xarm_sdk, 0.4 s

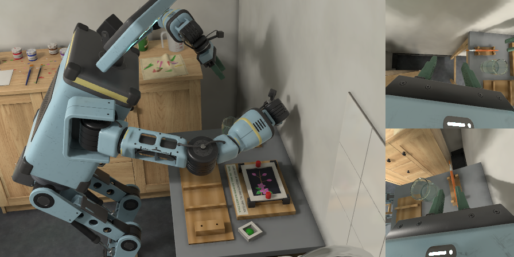R 628 -43 101, -14 71 -70, 99 5 -15, 27. L 536 213 183, 55 -10 -83, -17 -99 0, 60. Base. Camera 285 -1507 1160, 6 81 -58, 99 -10 -4
right.set_servo_cartesian([628.1, -42.6, 101.5, -168.1, -44.7, 84.5])
right.set_gripper_position(212)
left.set_servo_cartesian([535.5, 213.3, 183.3, 179.7, -34.1, -9.7])
left.set_gripper_position(466)
base.move(0.0, 0.0, 0.0)

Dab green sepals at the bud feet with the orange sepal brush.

right.set_servo_cartesian([626.3, -14.7, 72.6, -168.2, -44.7, 85.0])
left.set_servo_cartesian([535.6, 213.6, 183.0, 179.7, -34.1, -9.7])
base.move(-0.1, -0.1, 0.0)
